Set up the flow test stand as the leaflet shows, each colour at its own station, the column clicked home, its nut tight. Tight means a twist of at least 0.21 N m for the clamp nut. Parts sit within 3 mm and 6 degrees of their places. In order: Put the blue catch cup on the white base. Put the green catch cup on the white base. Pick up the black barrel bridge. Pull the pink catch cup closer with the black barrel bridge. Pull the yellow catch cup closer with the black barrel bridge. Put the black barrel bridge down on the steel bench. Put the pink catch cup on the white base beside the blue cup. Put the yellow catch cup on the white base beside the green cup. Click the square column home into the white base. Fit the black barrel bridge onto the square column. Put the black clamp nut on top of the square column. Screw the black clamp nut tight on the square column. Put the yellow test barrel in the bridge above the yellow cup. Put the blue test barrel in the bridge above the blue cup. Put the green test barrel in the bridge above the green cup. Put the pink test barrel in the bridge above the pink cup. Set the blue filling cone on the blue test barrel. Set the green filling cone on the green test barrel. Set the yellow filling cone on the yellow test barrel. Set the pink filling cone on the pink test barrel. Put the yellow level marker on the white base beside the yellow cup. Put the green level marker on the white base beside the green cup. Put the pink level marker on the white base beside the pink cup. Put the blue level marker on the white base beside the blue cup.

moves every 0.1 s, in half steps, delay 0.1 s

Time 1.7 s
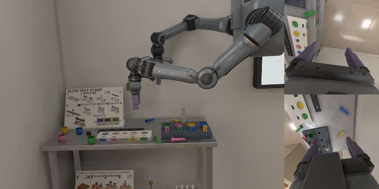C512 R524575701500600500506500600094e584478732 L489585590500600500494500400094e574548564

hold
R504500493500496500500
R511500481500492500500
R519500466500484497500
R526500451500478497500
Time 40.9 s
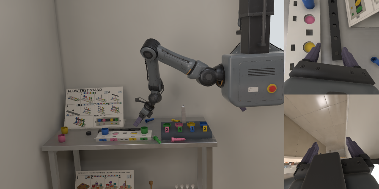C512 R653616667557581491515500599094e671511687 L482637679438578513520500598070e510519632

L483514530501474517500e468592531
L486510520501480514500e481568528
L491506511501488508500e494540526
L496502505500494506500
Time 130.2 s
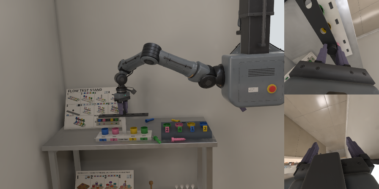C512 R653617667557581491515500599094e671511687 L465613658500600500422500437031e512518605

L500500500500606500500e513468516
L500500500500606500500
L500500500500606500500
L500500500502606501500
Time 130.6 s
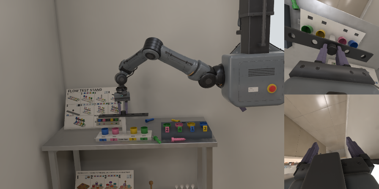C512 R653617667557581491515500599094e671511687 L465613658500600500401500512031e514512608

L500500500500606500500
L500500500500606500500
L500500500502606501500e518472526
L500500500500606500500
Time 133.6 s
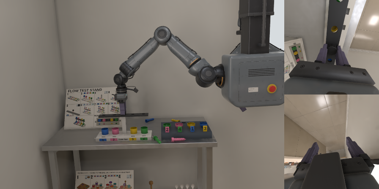C512 R653617667557581491515500599094e671511687 L465613658500600500489500401039e531498651

hold
hold
L500500500500476500500
L500500500500434500500
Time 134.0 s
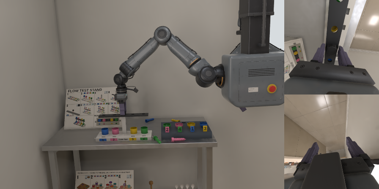C512 R653617667557581491515500599094e671511687 L465613658500600500496500400044e531497650

L500502500500406500500
L500500500500398500500e492494469
L501500498500398500500
L500500500500398500500
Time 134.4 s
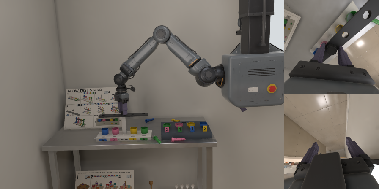C512 R653617667557581491515500599094e671511687 L465613658500600500565500424044e529496643

L500500500500398500500
L500500500500398500500
L500500500500398500500
L500500500500396500500
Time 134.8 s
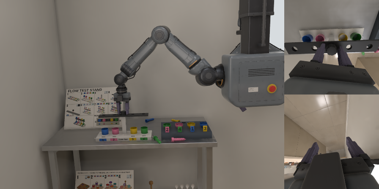C512 R653617667557581491515500599094e671511687 L465613657500600500600500492044e526496634

L499500502500396500500
L500500500498398499500
L500500500498398499500
L500500500500396500500
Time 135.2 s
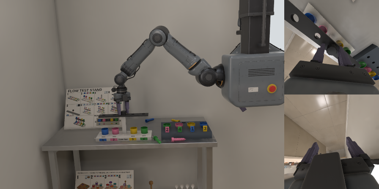C512 R653617667557581491515500599094e671511687 L465613658501600500582499557044e524497628

L500500500500398500500
L500500500500398500500
L500500500497396500500
L500500500498398499500e487518478
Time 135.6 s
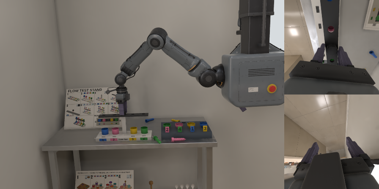C512 R653617667557581491515500599094e671511687 L465613658500600500508500600044e520502618

L500500500500398500500
L500500500500396500500
L500500500500396500500
L500500500498398499500
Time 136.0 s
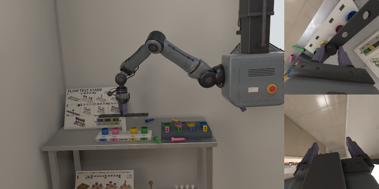C512 R653617667557581491515500599094e671511687 L465613658500600501435500576044e517507612

L500500500498398499500
L500500500500398500500
L500502500500396500500
L500502500498396499500e489524488
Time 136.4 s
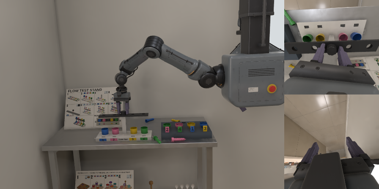C512 R653617667557581491515500599094e671511687 L465613657500600501400500508044e514513607

L499500502498398499500
L499498502500398500500
L500500500500396500500
L501502498498396499500
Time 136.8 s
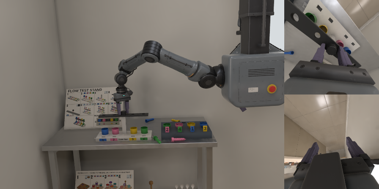C512 R653617667557581491515500599094e671511687 L465613658500600501424501435044e512519604

L500500500498398499500
L500500500500398500500
L500500500500422500500
L502500501500462500500
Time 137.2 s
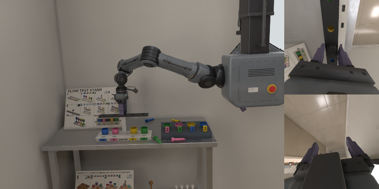C512 R653617667557581491515500599094e671511687 L465613658501600500485500401044e510524602

L500500500
hold
L500500500500500500460
L500500500500500500460
L500500500500500500460
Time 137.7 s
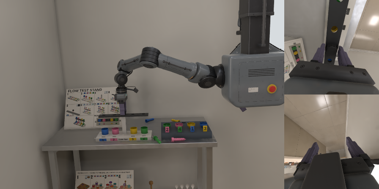C512 R653617667557581491515500599094e671511687 L465613658500600500489500401044e510524602

hold
L500500500500500500469
hold
L500500500500524500500
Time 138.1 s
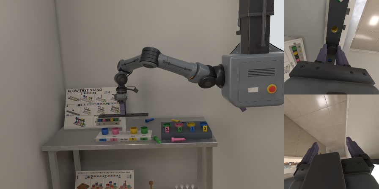C512 R653617667557581491515500599094e671511687 L465613658500600500489500401031e510524602

L500500500500566500500
L500500500500594500500e508472512
L500500500500604500500
L500500500500604500500
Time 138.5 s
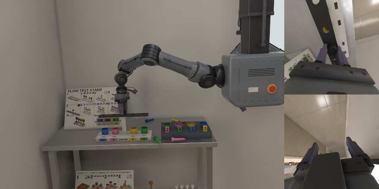C512 R653617667557581491515500599094e671511687 L465613658501600500433501426031e511519604

L500500500500604500500
L500500500500604500500
L500500500500604500500
L500500500500604500500
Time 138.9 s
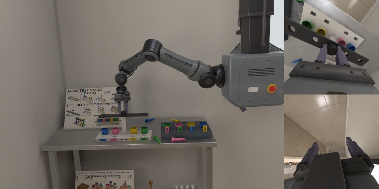C512 R653617667557581491515500599094e671511687 L465613658500600500400500495031e513514607

L500500500502606501500e516470519
L500500500502604501500
L500500500500604500500
L500500500500604500500
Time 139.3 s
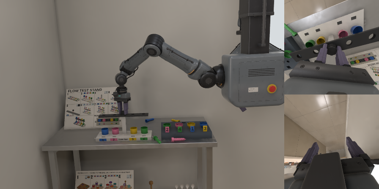C512 R653617667557581491515500599094e671511687 L465613658500600500426500568031e516508612

L500500500502604501500
L498500499500604500500
L498500499500604500500e518474531
L500500500502604501500
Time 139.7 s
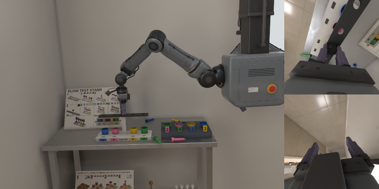C512 R653617667557581491515500599094e671511687 L465613658500600500497500600031e520503618

L500500500500604500500
L500500500501604498500
L500500500501604498500
L500500500501604498500
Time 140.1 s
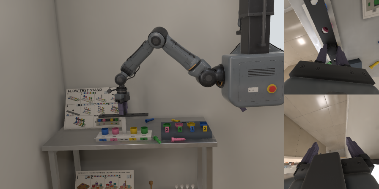C512 R653617667557581491515500599094e671511687 L465613658500600500569500572031e523499625

L500500500501604498500
L500500500501604498500
L500500500501604498500
L500500500501604498500
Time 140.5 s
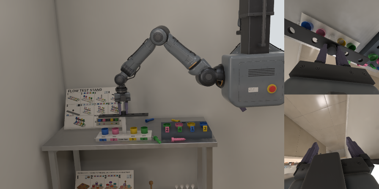C512 R653617667557581491515500599094e671511687 L465613658500600500599500512031e525497631

L500500500500604500500
L500500500500604500500e512498544
L500500500500604500500
L500500500500602500500
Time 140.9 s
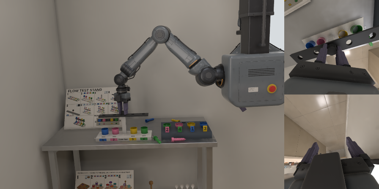C512 R653617667557581491515500599094e671511687 L465613658500600500571500430031e529496642

L500500500500602500500
L500500500500604500500
L500500500500604500500
L500500500500580500500
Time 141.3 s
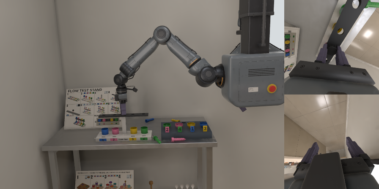C512 R653617667557581491515500599094e671511687 L465613658500600500501500400031e530498650

L500500500500538500500
hold
hold
L500500500500500500513
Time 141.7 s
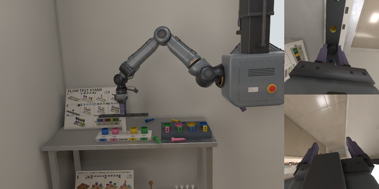C512 R653617667557581491515500599094e671511687 L465613658500600500484500401031e531498652

hold
hold
hold
hold
hold
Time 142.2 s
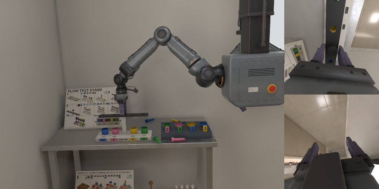C512 R653617667557581491515500599094e671511687 L465613658500600500484500401044e531498652

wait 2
L501498498500492500500
L501498498499456502500
L500500500499418502500
L499500502500400500500
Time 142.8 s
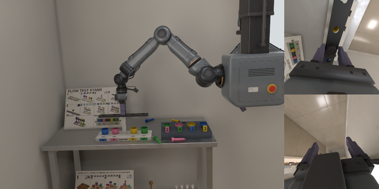C512 R653617667557581491515500599094e671511687 L465613657500600500516500401044e530497649

L500500500500398500500
L500500500500398500500
L502500501500398500500
L500498500502396501500
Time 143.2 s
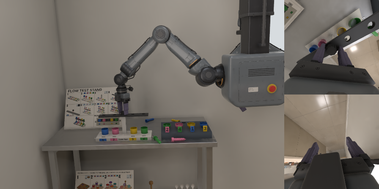C512 R653617667557581491515500599094e671511687 L465613658500600500581500442044e528496640

L500500500502396501500
L500502500500398500500
L500500500500398500500
L500500500500398500500
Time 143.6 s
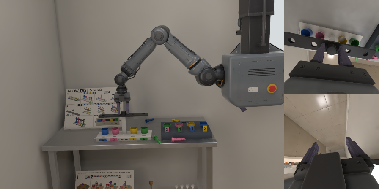C512 R653617667557581491515500599094e671511687 L465613658500600500600500506044e526496633

L500500500500398500500
L500500500500396500500e489510472
L500500500500396500500
L499500502500398500500
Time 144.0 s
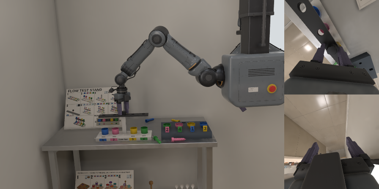C512 R653617667557581491515500599094e671511687 L465613658500600500558500581044e523499624

L500500500500398500500
L500500500500398500500
L500500500500398500500
L500500500500398500500
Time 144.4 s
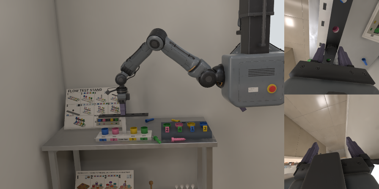C512 R653617667557581491515500599094e671511687 L465613658500600500484500599044e519503616

L500500500500396500500
L500500500500396500500
L500500500498398499500
L500500500500398497500
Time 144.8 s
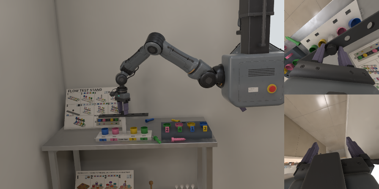C512 R653617667557581491515500599094e671511687 L465613657500600500419500559044e516509611

L500500500500396500500e489522482
L500502500500396500500
L502500501500398500500
L500500500500398500500
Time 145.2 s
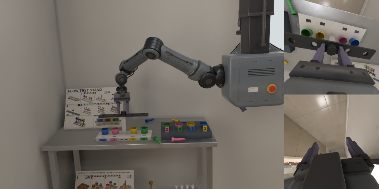C512 R653617667557581491515500599094e671511687 L465613658500600500401500484044e513515606

L500500500500396500500
L500500500500396500500
L500500500500396500500
L500500500500398500500
